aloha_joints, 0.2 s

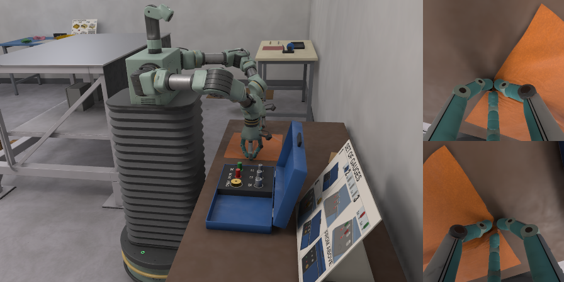R joints 100 27 -127 103 -106 65 26, 477 -144 15, 0 2 -100, -87 -49 -1, 14, tips 0 -12 146, 13 8 147, -15 11 147. L joints 88 31 -109 102 -120 84 16, 482 141 16, 0 -1 -100, 85 -53 1, 9, tips 0 10 147, 9 -5 147, -15 -9 147. Torso joints 342. Base. Camera 601 -1601 735, -19 90 -40, 98 19 -4
[1.540, 0.550, -1.896, 1.778, -2.093, 1.458, 0.274, 0.06, 0.000, 0.010, 0.147, 0.009, -0.005, 0.147, -0.015, -0.009, 0.147, 1.741, 0.471, -2.211, 1.798, -1.847, 1.142, 0.446, 0.10, 0.000, -0.012, 0.146, 0.013, 0.008, 0.147, -0.015, 0.011, 0.147, 0.342, 0.000, 0.000, 0.000]

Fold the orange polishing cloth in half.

[1.537, 0.544, -1.896, 1.772, -2.093, 1.458, 0.275, 0.00, 0.000, 0.005, 0.147, 0.004, -0.002, 0.147, -0.011, -0.007, 0.147, 1.736, 0.465, -2.211, 1.793, -1.846, 1.142, 0.446, 0.04, 0.000, -0.007, 0.146, 0.008, 0.005, 0.147, -0.011, 0.007, 0.147, 0.342, 0.000, 0.000, 0.000]
